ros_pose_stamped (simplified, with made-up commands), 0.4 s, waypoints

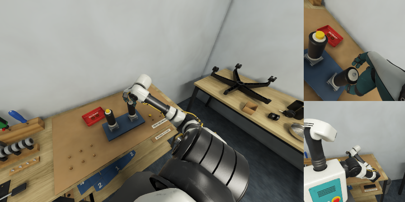R 477 -385 195, 0 0 -100, 100 -1 0, 57, tips 15 11 124, 24 83 125, 6 82 125, -10 42 64, -21 39 58. Base. Head -51 42. Camera 64 -70 701, 43 -57 -70, -78 -62 3
pose: {position: {x: 0.4767, y: -0.3854, z: 0.1955}, orientation: {x: 0.710, y: 0.704, z: 0.001, w: 0.002}}
gripper: {position: 0.0567}
thumb: {thumb_x: 0.0150, thumb_y: 0.0108, thumb_z: 0.1243}
index: {index_x: 0.0236, index_y: 0.0827, index_z: 0.1255}
middle: {middle_x: 0.0061, middle_y: 0.0825, middle_z: 0.1253}
ring: {ring_x: -0.0098, ring_y: 0.0417, ring_z: 0.0636}
little: {little_x: -0.0215, little_y: 0.0393, little_z: 0.0577}
base: {forward: 0.0000, left: 0.0000, turn_left: 0.000}
head: {pan: -0.896, tilt: 0.739}

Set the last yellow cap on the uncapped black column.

pose: {position: {x: 0.4768, y: -0.3857, z: 0.2278}, orientation: {x: 0.710, y: 0.704, z: 0.001, w: 0.002}}
gripper: {position: 0.0569}
thumb: {thumb_x: 0.0149, thumb_y: 0.0108, thumb_z: 0.1243}
index: {index_x: 0.0236, index_y: 0.0827, index_z: 0.1254}
ring: {ring_x: -0.0097, ring_y: 0.0403, ring_z: 0.0652}
little: {little_x: -0.0214, little_y: 0.0392, little_z: 0.0586}
base: {forward: 0.0000, left: 0.0002, turn_left: 0.000}
